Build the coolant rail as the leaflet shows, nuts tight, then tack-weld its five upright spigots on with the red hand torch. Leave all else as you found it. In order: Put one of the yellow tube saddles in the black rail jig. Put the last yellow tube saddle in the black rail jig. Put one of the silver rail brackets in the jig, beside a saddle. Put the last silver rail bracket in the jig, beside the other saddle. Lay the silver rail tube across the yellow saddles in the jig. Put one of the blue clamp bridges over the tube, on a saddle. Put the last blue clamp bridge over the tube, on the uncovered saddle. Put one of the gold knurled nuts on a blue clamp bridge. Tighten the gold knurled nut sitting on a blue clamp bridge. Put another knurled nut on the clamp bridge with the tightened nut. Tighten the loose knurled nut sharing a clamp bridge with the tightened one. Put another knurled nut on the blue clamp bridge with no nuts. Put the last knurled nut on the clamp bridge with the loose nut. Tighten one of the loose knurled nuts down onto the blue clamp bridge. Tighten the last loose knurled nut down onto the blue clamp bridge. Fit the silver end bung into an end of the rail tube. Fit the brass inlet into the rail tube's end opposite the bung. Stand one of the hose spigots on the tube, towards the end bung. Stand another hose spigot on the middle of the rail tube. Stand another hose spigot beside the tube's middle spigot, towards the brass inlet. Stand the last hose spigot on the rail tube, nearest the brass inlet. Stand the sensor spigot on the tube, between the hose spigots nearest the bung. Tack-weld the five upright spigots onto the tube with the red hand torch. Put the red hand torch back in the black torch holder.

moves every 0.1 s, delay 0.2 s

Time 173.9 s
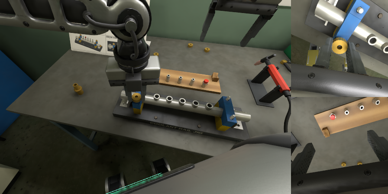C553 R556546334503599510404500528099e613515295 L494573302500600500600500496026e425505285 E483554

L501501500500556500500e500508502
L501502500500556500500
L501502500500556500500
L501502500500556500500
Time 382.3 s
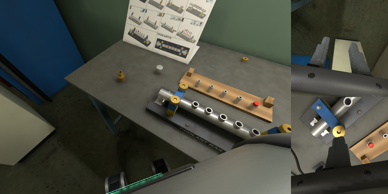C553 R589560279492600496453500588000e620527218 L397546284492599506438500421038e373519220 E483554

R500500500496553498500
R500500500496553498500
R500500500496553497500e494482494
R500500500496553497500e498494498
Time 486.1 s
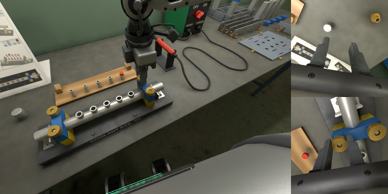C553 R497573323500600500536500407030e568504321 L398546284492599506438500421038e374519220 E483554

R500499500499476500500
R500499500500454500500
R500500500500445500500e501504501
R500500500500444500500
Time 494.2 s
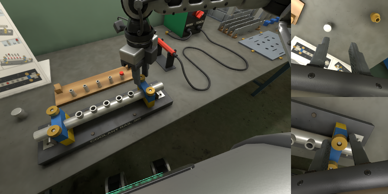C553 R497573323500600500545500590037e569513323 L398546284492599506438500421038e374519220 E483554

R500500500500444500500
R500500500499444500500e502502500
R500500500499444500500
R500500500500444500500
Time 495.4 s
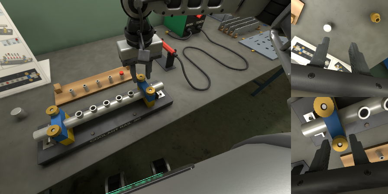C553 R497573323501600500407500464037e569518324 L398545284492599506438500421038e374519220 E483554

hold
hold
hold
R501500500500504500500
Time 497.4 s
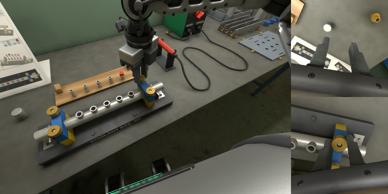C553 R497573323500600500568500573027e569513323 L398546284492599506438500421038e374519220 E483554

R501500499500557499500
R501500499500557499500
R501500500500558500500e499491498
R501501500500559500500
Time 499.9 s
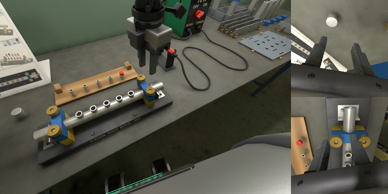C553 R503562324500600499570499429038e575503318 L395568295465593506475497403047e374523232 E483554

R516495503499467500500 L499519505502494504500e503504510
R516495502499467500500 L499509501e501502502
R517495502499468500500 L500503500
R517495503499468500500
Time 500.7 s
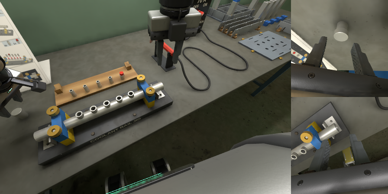C553 R518558326502600497598499522038e588508315 L394582300452588502496500400047e377527242 E483554

R517495503499467500500e512501493
R516495503499467499500
R516495503500467499500
R517495503500468500500
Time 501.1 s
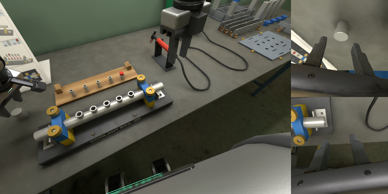C553 R525556328504600497574499567038e593510312 L394582300452588502496500400047e377527242 E483554

R517495503499468499500 L500500500
R517495503499467499500
R516494504500467499500
R516494503500467499500
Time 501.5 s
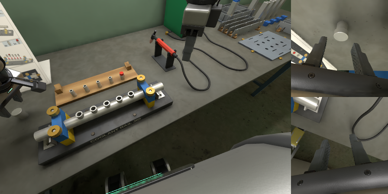C553 R533553329506600499533499594038e597512310 L394582300452588502496500400047e377527242 E483554

R516495503500467499500e510501491
R517495504500467499500e512500489
R517494504500467499500
R516495503500467499500
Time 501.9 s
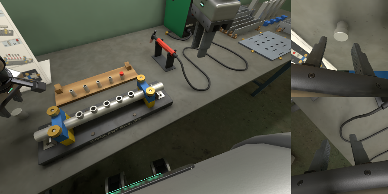C553 R540551331507600503483499598038e602513306 L394582300452588502496500400047e377527242 E483554

R516495503500467499500
R516495503500467499500
R516495504500468499500
R515495503500470499500
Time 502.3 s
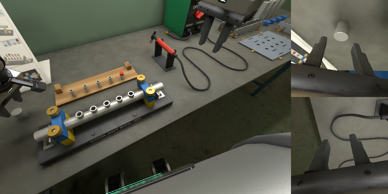C553 R548548332506600506437499577038e607515301 L394582300452588502496500400047e377527242 E483554

R513495503500473499500
R510497502500479499500
R506498501500486499500
R503499501500493500500
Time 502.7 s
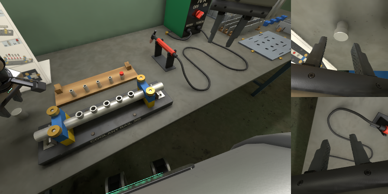C553 R554546334504600509409500541038e611518297 L394582300452588502496500400047e377527242 E483554

R501500501500498500500
R500500500
hold
L500500500500499500500
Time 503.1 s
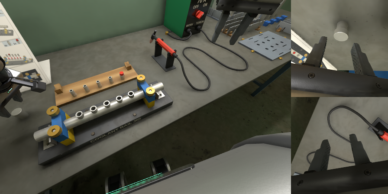C553 R556546334503600509404500528038e612518296 L394582300452588502496500400047e377527242 E483554

L500499500500495500500
L500498500500490500500
L500497501500483500500
Re500500500 L500496501500478500500e507490516
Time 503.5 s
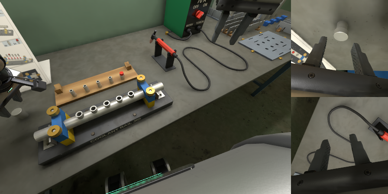C553 R556546334503600509404500529038e612518296 L394582300452588501498500400047e377527243 E483554

L500496501499476500500e507483515
L500496501500477500500e507484513
L501502500500483500500e506489510
L500507500500490500500
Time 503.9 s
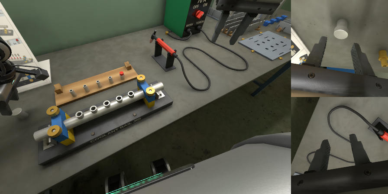C553 R556546334503600509404501529038e612518296 L394580300454588485530500405047e380523249 E483554

L500506500
L500503500500499500500
hold
L500500500
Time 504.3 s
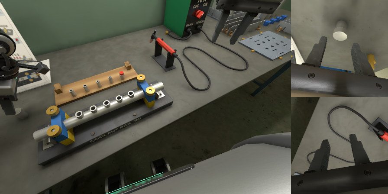C553 R556545334503600509404501529038e612518296 L394582300458588478547500412047e381521252 E483554

L500501500
L499507499
L497514498
L496517498
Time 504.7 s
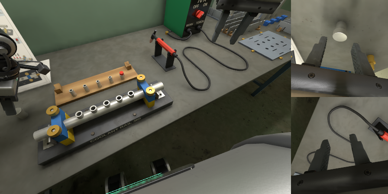C553 R556545334503600509404500529038e612518296 L394583301458588478547500412047e381521252 E483554

L496515499
L498509499
hold
hold
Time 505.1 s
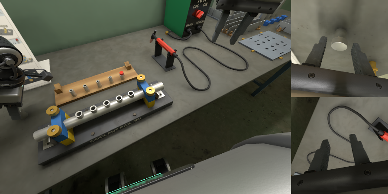C553 R556545334503600509404500529038e612518296 L393589300458588477547500412047e381524251 E483554

L500500500500501500460
L500500500500501500460
L500500500500500500462
hold
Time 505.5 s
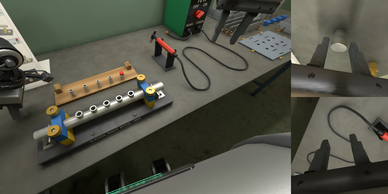C553 R556545334503600509404500529038e612518296 L393590300457588478546500411029e381524251 E483554

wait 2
L500491500
L501481499501500499500
L504471495504500493500
L508468490507500486500
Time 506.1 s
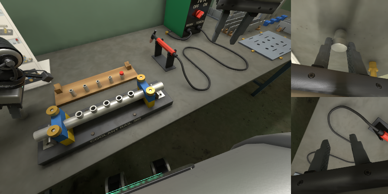C553 R556545334503600509404501529038e612518296 L393588300457588478546500411029e381524251 E483554

L512477486511500479500
L516488483513500474500e485502447
L517496481514500472500e489507444
L518498481514500471500
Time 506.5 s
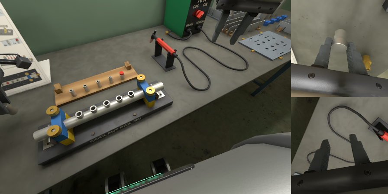C553 R556545334503600509404500529038e612518296 L396577296476596488546500411029e376521238 E483554

L518499480514500471500
L517499480514500471500
L517498480514500471500
L517497480515500472500
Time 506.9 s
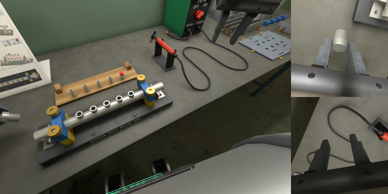C553 R556546334503600509404500529038e612518296 L403575288514599507546500411029e373525213 E483554

L516496480515500472500
L515498480514500472500
L513507482513500474500e514506472
Re500496499 L511515485511500478500e509507481
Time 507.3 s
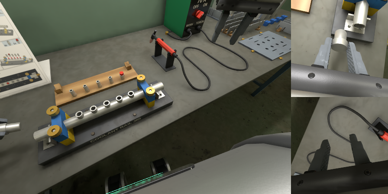C553 R556546334503600509404500529038e612518296 L411574279553580528546500411029e378529190 E483554

L506517491507500487500
L502516496503500495500
L501511499
hold
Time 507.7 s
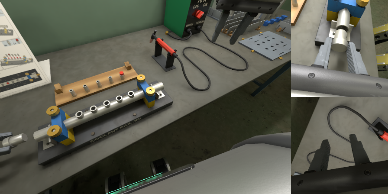C553 R556545334503600509404500529038e613517296 L416579272577549541546500411029e383531181 E483554

hold
hold
L501499500
L503499501
L505499502
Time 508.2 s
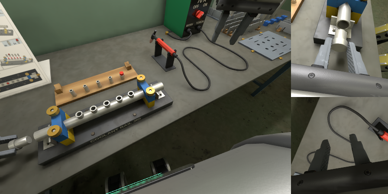C553 R556546334503600509404500529038e612517296 L416582272578548541546500411029e382531182 E483554

L506499502
L505500502
L505500502
L505499502
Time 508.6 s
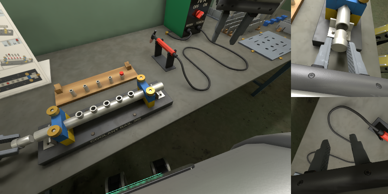C553 R556546334503600509404500529038e612517296 L418582272578548541546500411029e382531182 E483554

L505499502
L505500502
L505500502
L505500502
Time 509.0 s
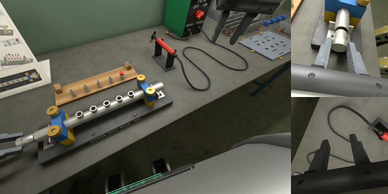C553 R556546334503600509404500529038e612517296 L420582273578548541546500411029e382531183 E483554

L505499503
L505499503
L505499503
L505499502
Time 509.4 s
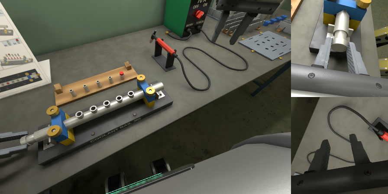C553 R556546334503600509404500529038e612517296 L423582274578548541546500411029e381531184 E483554

L505499502
L505499503
L505499503500500499500
L505499502
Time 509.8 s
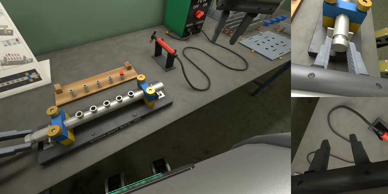C553 R556546334503600509404501529038e612517296 L425582276578548541546500411029e381531185 E483554

L505499502
L500500500
hold
hold
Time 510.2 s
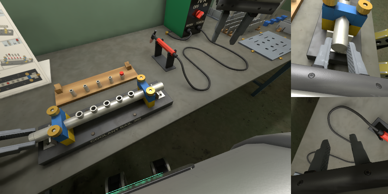C553 R556546334503600509404501529038e613517296 L427582277578548541547500412029e380531186 E483554

hold
hold
hold
L500499500500500500512
hold
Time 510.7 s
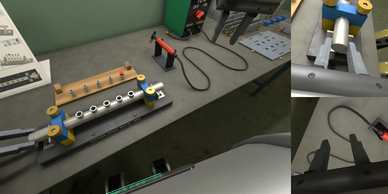C553 R556546334503600509404500529038e612517296 L426582276578548541546500411029e380531186 E483554

L500500500
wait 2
R491500499501498500497 L496493498
R481500497502495501500 L492485496500501501500
R468500495504491502500 L487479496500505507500
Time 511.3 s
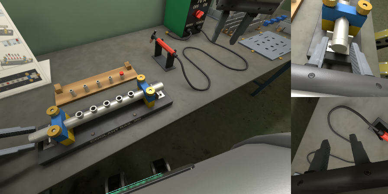C553 R556546334503600509404500529038e612517296 L426582276578548541546500411041e380531186 E483554

R457500494505488502500 L485475498501510513500
R448500493506487502500 L484477502502515518500
R443500492507485503500e471487524 L485481504502518521500
R442500491507484503500e467485523 L485483506502519523500
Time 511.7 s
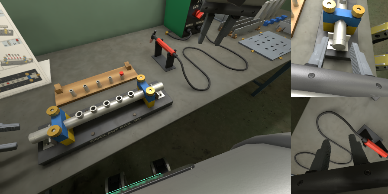C553 R545546332500599514402498519035e607515302 L422574275576553537541503409041e381530184 E483554

R442499491507484503500e462486523 L485483506502519523500
R441499492507484503500e459488522 L484482506502519523500
R442500492507485503500 L484482506502520524500
R447500492506486503500 L483481507502520524500
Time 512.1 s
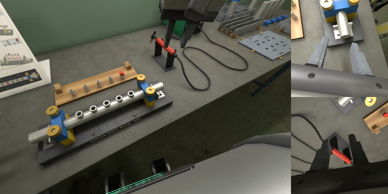C553 R517545328492597524401493492035e592509312 L414564277560578518508516402041e376528196 E483554

R454499493505488503500 L483481507502519523500
R466499495504491503500 L483481507502519523500
R478499497503494502500 L483480507502519523500
R490500499 L484481507502517521500
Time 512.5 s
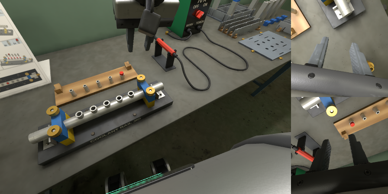C553 R494545324482594530405492471035e573505320 L407556280531595506472515405041e374524209 E483554

R497500500 L486483507502515519500e501487514
L490487506501512514500
L494492503501508509500
L497497501500503505500
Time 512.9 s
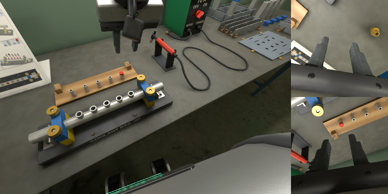C553 R488545323479593532407491465035e569505321 L400548283500600505445504417041e374519218 E483554

L499499501
L500500500500500500500
hold
B500500501
